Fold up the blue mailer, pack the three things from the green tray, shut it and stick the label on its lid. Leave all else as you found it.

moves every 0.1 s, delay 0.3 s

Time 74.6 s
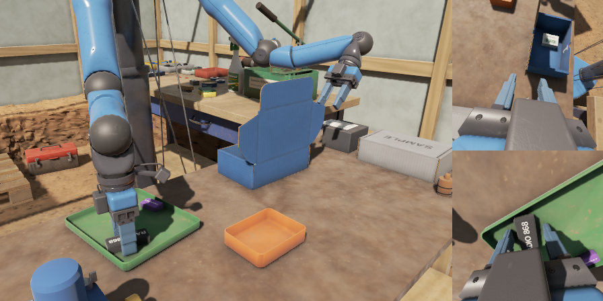C520 R450605400500600500450500587057e422541474 L577561512451575455434502575044e535528573

R500500500500501500497
hold
R500499500500500500497
hold
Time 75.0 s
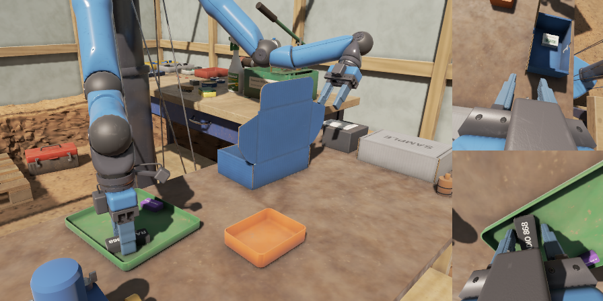C520 R449605400500600500450500587048e422541474 L577561512451575455434502575044e535528573

R500499500500500500497
hold
R500500500500500500497
hold
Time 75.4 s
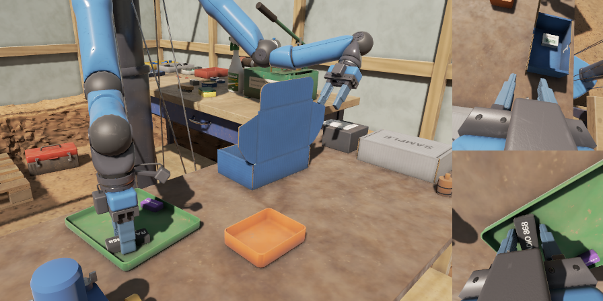C520 R449605400500600500450500587042e422541474 L577561512451575455434502575044e535528573

R500500500500500500497
hold
R500500500500500500497
hold
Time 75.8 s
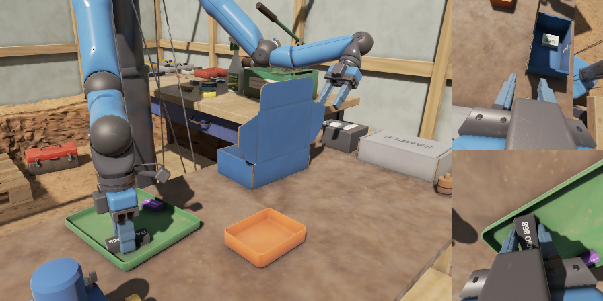C520 R449605399500600500450500587036e422541474 L577561512451575455434502575044e535528573

R499500501500500500497
hold
hold
R500499500
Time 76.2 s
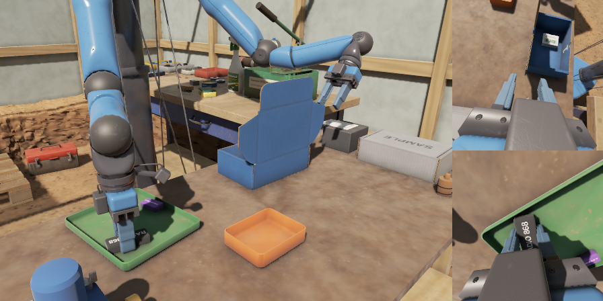C520 R450605399500600500450500587034e422541474 L577561512451575454434502575044e535528573

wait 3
R503476506
R506455515500499500500
R511455529499493500500
R515464542500487500500
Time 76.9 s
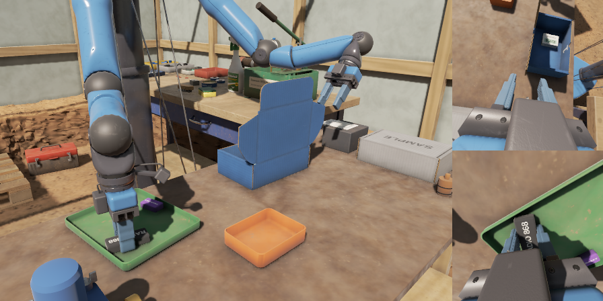C520 R449604400500600501450499587034e422541474 L577561512451575455434502575044e535528573

R519473549499481500500
R522479551497477499500
R525485551495475497500
R528488551494475497500
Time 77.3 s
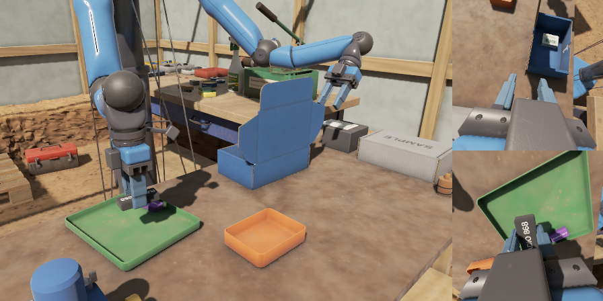C520 R455586414500600499439501579034e422545483 L577561512451575455434502575044e535528573

R532492549496475498500
R536495547498475498500
R538498545499475499500
R539500544499475500500
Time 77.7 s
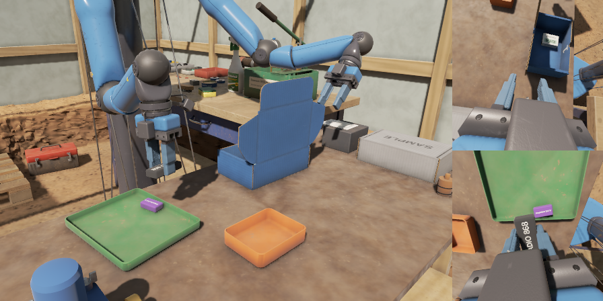C520 R466580436505600492415509552034e420551499 L577561512451575455434502575044e535528573

R540500544500474500500
R540500544500474501500
R540500544500475501500
R541500543501475501500
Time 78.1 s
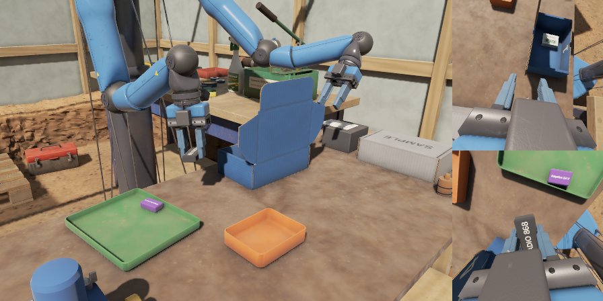C520 R483579455509599492402510516034e420553506 L577561512451575455434502575044e535528573

R543499541501475502500
R546499538501475503500
R549500535502475505500
R550500531502476506500
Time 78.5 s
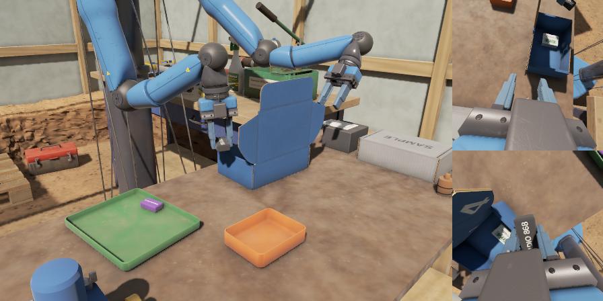C520 R500579474509600496403507479034e427552508 L577561512451575455434502575044e535528573

R550499528501479505500
R548499525501483502500
R537500519501491500500
R524501512
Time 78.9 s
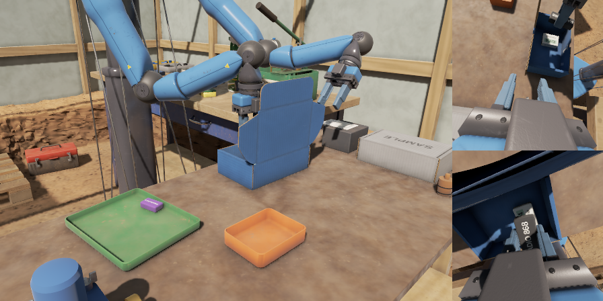C520 R521579489501600499416501446034e444545509 L577561512451575455434502575044e535528573

R513505507
R506508504
R502506501
R501502500500500500500
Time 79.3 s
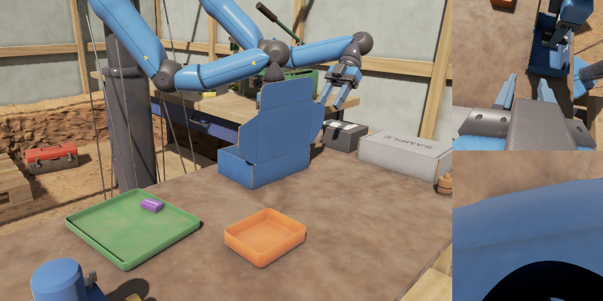C520 R535580496500600500423500436034e457538510 L578561512451575454434502575044e535528573

hold
hold
R500519500
R499539500
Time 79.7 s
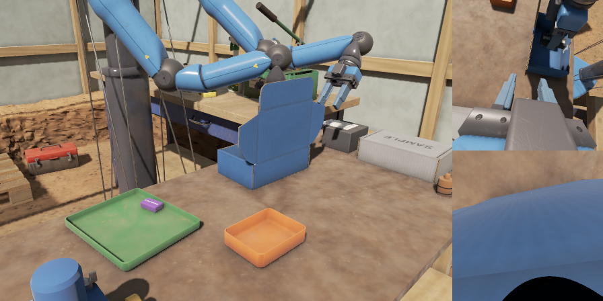C520 R536582497500600500423500436034e458537510 L577561512451575455434502575044e535528573

R498546500
R500541500
R500529500
R500517500500499500512
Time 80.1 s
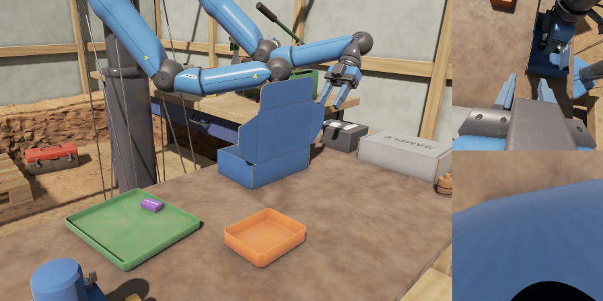C520 R536593497500600500423500436034e458538511 L577561512451575454434502575044e535528573

R499508500
hold
hold
R500499500
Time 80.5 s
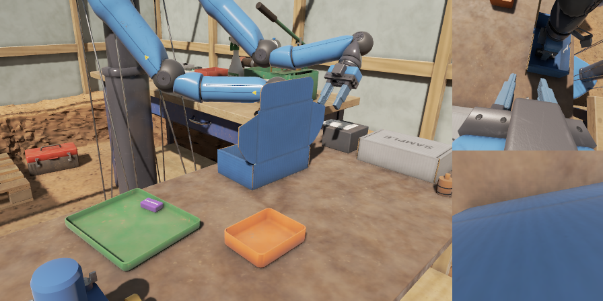C520 R536605497499600500423500436034e458537510 L578561512451575455434502575044e535528573

hold
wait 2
R500475500
R499451500
R492446499
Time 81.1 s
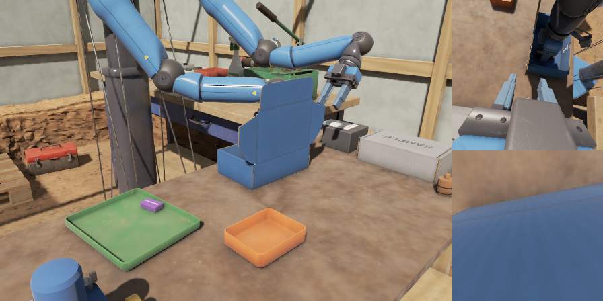C520 R536605497500600500423500436046e458537510 L577561512451575455434502575044e535528573

R482453497500499500528
R468468494500490500500
R454483491499480499500
R447494488498472497500
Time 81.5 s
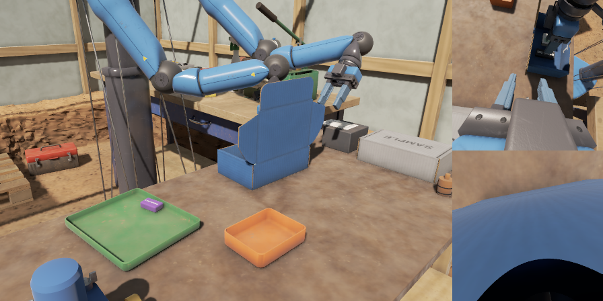C520 R535589496500600500423500436046e456538510 L577561512451575454434502575044e535528573

R445500484497468495500
R445503479496468496500
R448504474496468498500
R450504470496467500500
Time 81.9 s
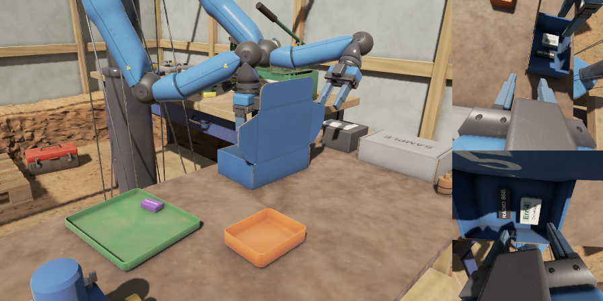C520 R514580491505600499448501414074e442547511 L578561512451575454434502575044e535528573

R452504467495467502500
R453504466495467503500
R453504465496468503500
R454504464496468503500
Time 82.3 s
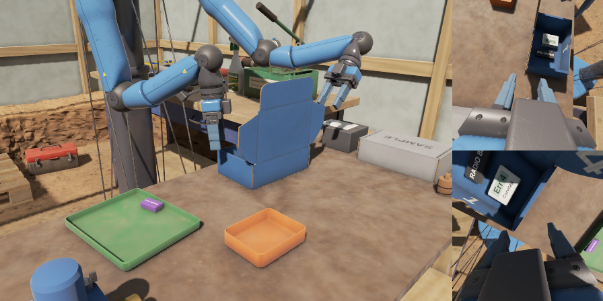C520 R492581480509600497495497400074e422553513 L577561512451575454434502575044e535528573

R456504462496467504500
R460503458497467505500
R464503454498468505500
R469503453498469505500
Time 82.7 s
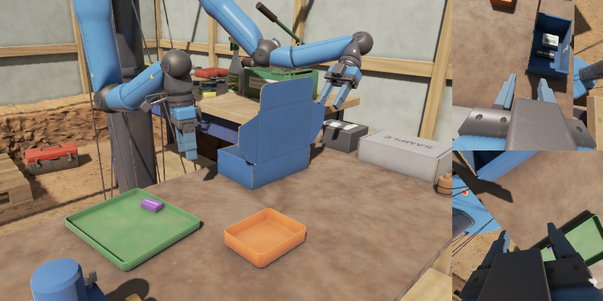C520 R473583464508600495542492410074e412554514 L577561512451575454434502575044e535528573

R474503455499472504500
R481503465500482503500
R487503476501492502500
R492505486502497502500
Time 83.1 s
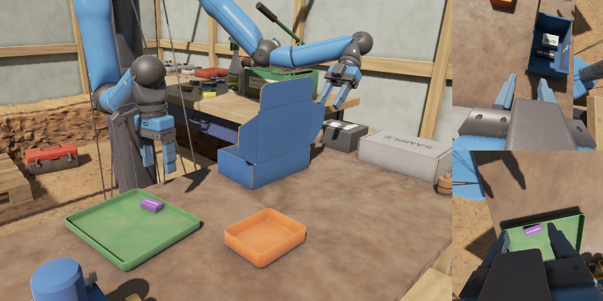C520 R458584445504600495579494439074e412554510 L577561512451575454434502575044e535528573

R496507493502499502500
R498505498501500502500
hold
hold
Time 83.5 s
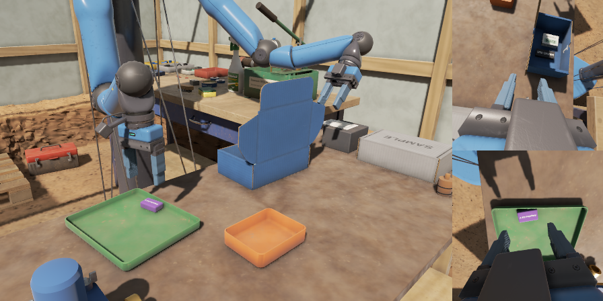C520 R453587435502600499586498449074e415553502 L577561512451575455434502575044e535528573

R502516502500502500497
R504532504501503500500
R503535504
R502530502
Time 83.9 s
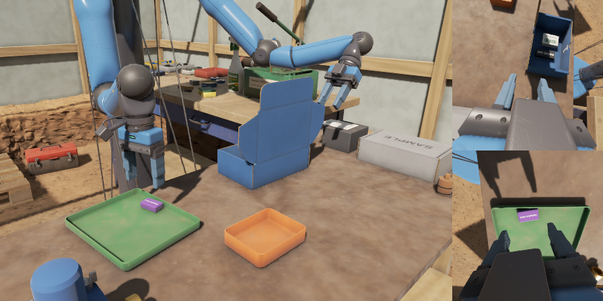C520 R453588435500600499586499449074e415553502 L577561512451575455434502575044e535528573

R500522501
R500513500
R500505500
hold
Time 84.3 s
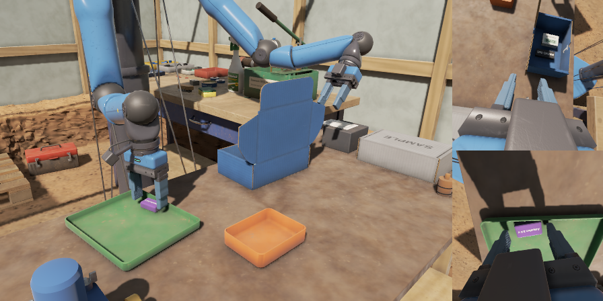C520 R454601436500600501585500447071e414553504 L577561512451575455434502575044e535528573

hold
R500500500500500500497
hold
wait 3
R499499500500500500497
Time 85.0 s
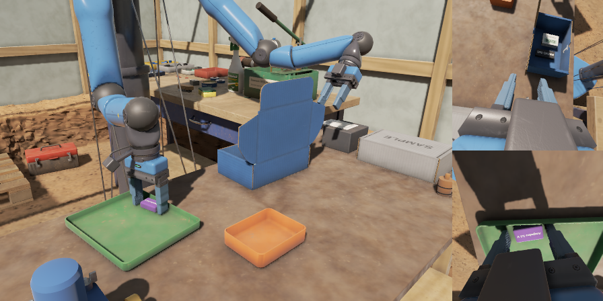C520 R455605436500600500585500447071e414553505 L577561512451575454434502575044e535528573

hold
R500500501500500500497
hold
R500500500500500500497
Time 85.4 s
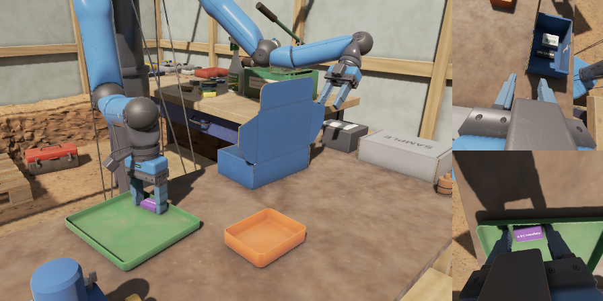C520 R454605436500600500585500447065e414553505 L577561512451575454434502575044e535528573

hold
R500500500500500500497
hold
R500499500500500500497
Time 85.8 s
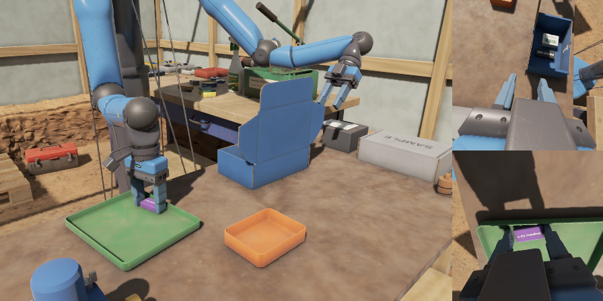C520 R454605436500600500585500447059e414553505 L577561512451575455434502575044e535528573

hold
R500500500500500500497
hold
R499500500500500500497
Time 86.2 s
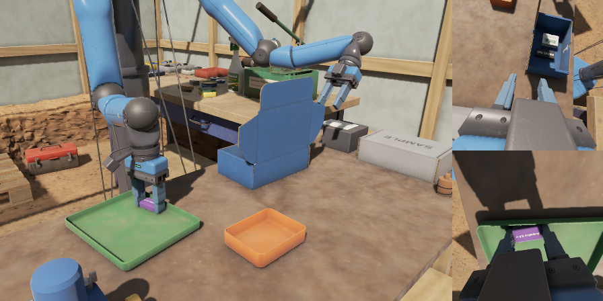C520 R454605436500600500585500447053e414553505 L577561512451575455434502575044e535528573

hold
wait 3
R506476505
R514454510
R525452518498502498500
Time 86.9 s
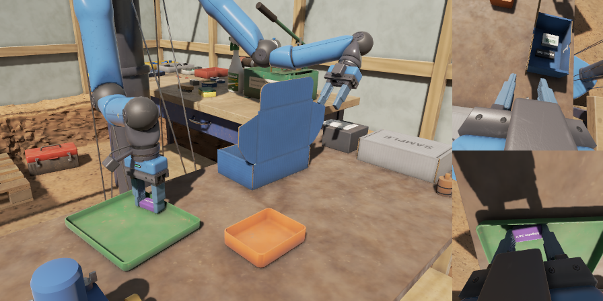C520 R454605436500600500585500447051e414553505 L577561512451575454434502575044e535528573

R534461526496504497500
R541470532495505495500
R544478534496505494500
R546485535499505495500
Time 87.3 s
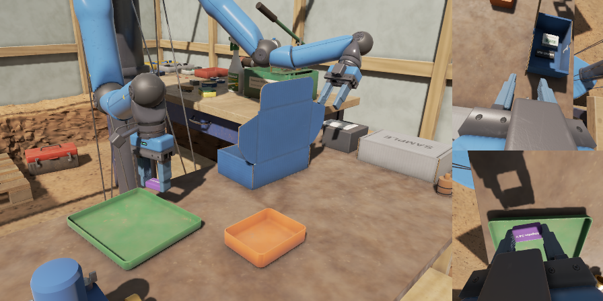C520 R460590440501600499584498446051e416553505 L577561512451575455434502575044e535528573

R548490535501506496500
R549494536502506498500
R549497537502505499500
R549499537503505500500
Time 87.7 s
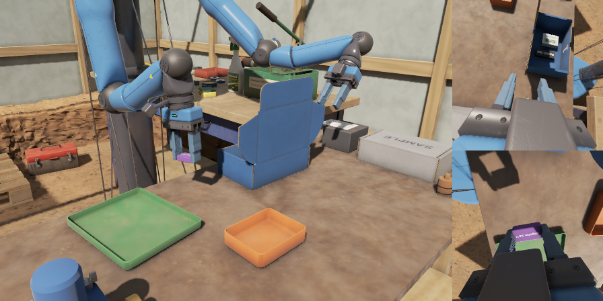C520 R479580455508599493579490440051e419553508 L577561512451575454434502575044e535528573

R548500537504505501500
R548499537504506503500
R549499536503506504500
R549499536502505504500
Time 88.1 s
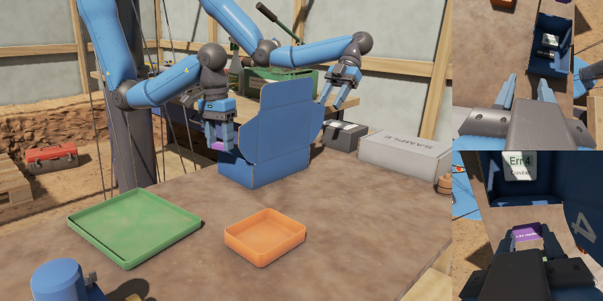C520 R499579471508600495574491433051e429551508 L577561512451575455434502575044e535528573

R548499537502505503500
R547499536501505502500
R545499534501504500500
R535500527
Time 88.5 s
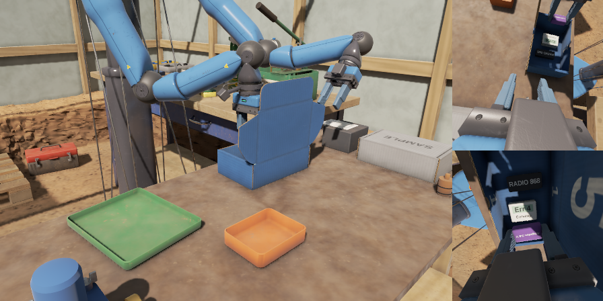C520 R520579487501600499568498427051e446544508 L577561512451575455434502575044e535528573

R523501518500501499500
R513505509
R506508504
R502506502
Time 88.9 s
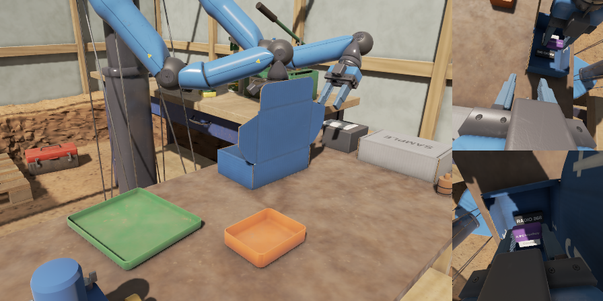C520 R539579502499600500564500423051e461535512 L578561512451575454434502575044e535528573

hold
R500500500
hold
R499503500
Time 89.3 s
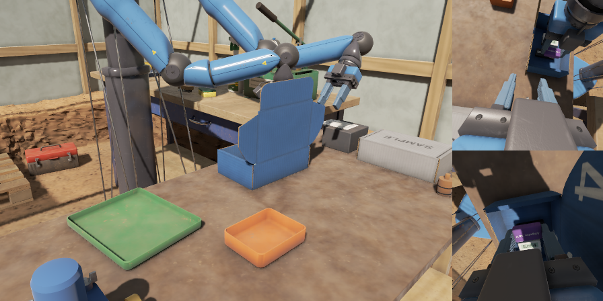C520 R542582504500600500564500423051e464533513 L577561512451575455434502575044e535528573

R499520500
R500538500
R500544500
R500540500
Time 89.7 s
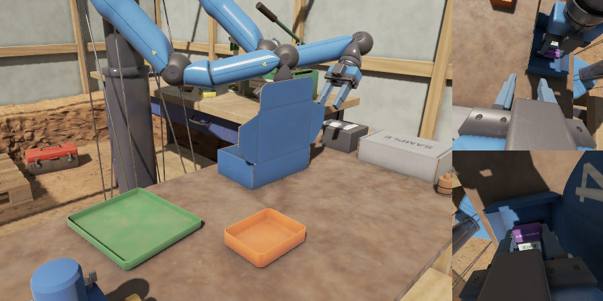C520 R542584504500600500564500423051e463533513 L577561512451575454434502575044e535528573

R499529500
R500517500500500500512
R500507500
hold
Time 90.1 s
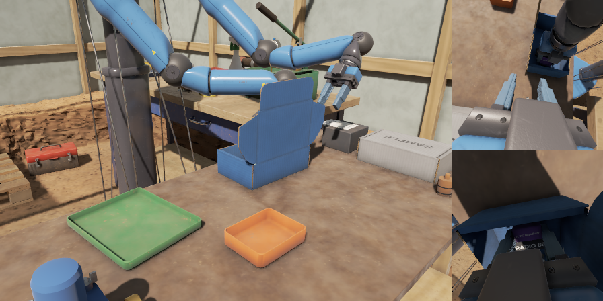C520 R542602504499600500564500423051e463533513 L578561512451575455434502575044e535528573

hold
hold
hold
hold
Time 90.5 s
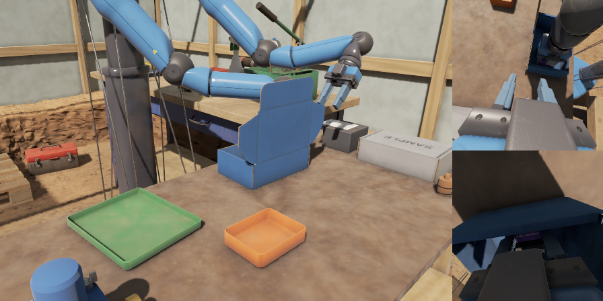C520 R542605504499600500564500423051e464533513 L577561512451575454434502575044e535528573

hold
R500475500
R498450500500500499500
R488445501502500497500
R477451501505500495481
R464463502507500493500
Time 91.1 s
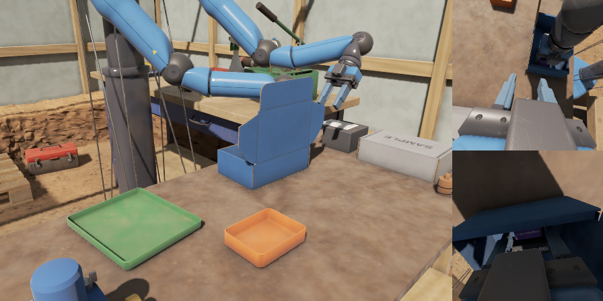C520 R542601504500600500564500423063e463533513 L578561512451575455434502575044e535528573

R452476502508500491500
R445484498508500490500
R443486493509500490500
R447486483509500490500
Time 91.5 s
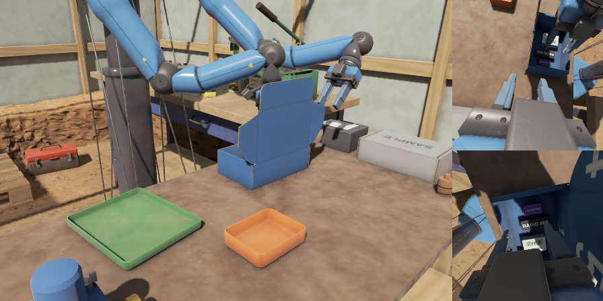C520 R533580505508600506564500423063e452541513 L578561512451574454434502575044e535528573

R453485471509500490500
R460484462509500489500
R466483456508501487500
R475483451507501487500
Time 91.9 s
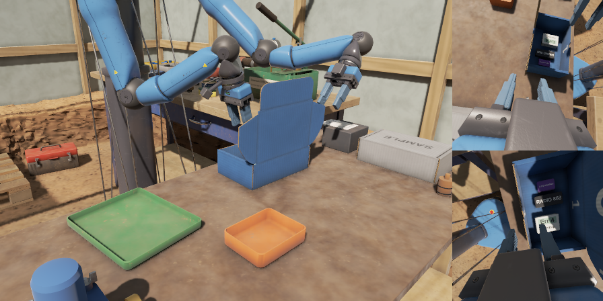C520 R513574502521596517564500423044e428552512 L577561512451575454434502575044e535528573

R485484447507501487500
R498486444508501489500
R509488444508500491500
R516490448507499494500
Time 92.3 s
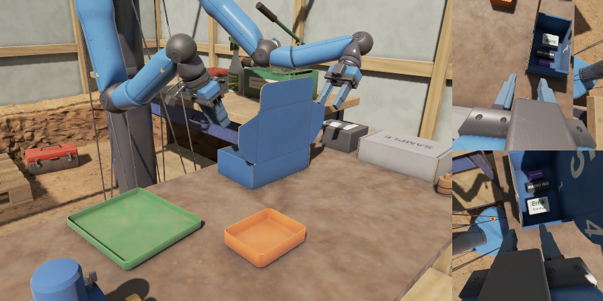C520 R497567485539588529563498422044e418553509 L577561512451575454434502575044e535528573

R518492454505498497500
R514495468503499499500
R510498483501499500500
R507503494
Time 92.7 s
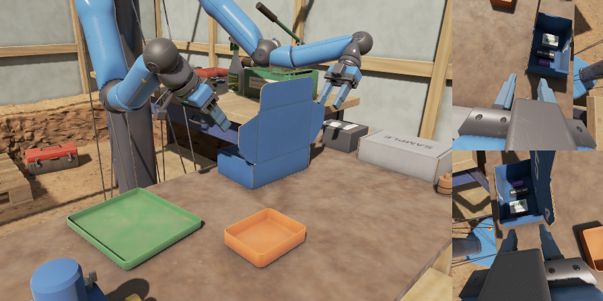C520 R498560458552576540563498422044e425549493 L577561512451575454434502575044e535528573

R507506500
R505505501
hold
hold
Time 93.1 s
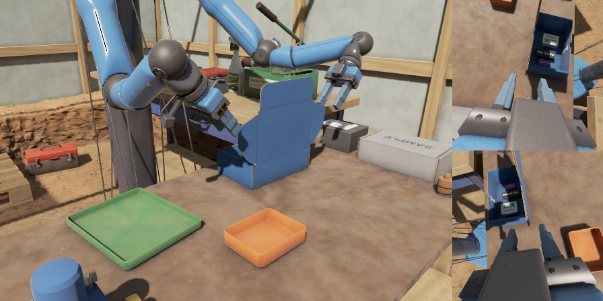C520 R504560449552574544564500423044e430544484 L577561512451575455434502575044e535528573

hold
hold
hold
hold
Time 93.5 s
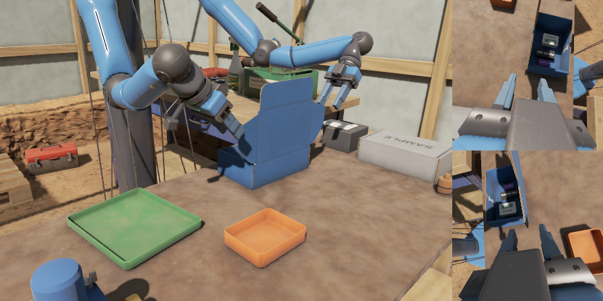C520 R505561449552574543564500423044e430544485 L577561512451575455434502575044e535528573

R500499501
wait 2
R505509506500501501500 L494509493501501501500
R511518512501503501500 L488518486502502502500
R512520513501503501500 L487519485502503502500
R510517510501502501500 L489516487501502501500
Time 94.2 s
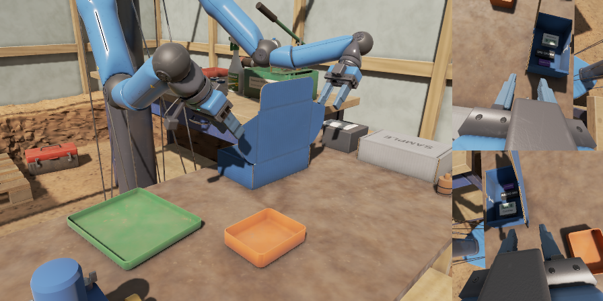C520 R505561449552574543564500423044e430544485 L577561512451575455434502575044e535528573

R508512508 L491512489501502501500
R506509506500501500460 L493509493501501501460
R503505504500501500460 L497504496500500500460
R501501502500501500460 L499502499500500500460
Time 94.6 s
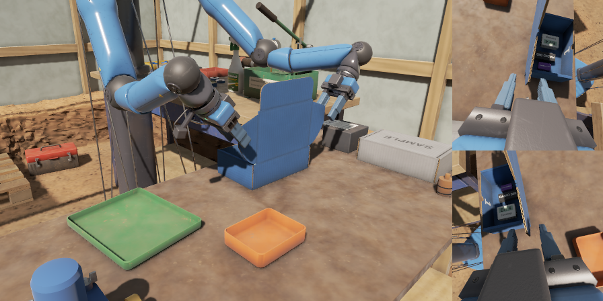C520 R510569454552574542561502421044e430546489 L573569506448574458436499577044e533527569

R500499500500500500500
L500499501500500500466
R499500500500500500470 L500499500
hold
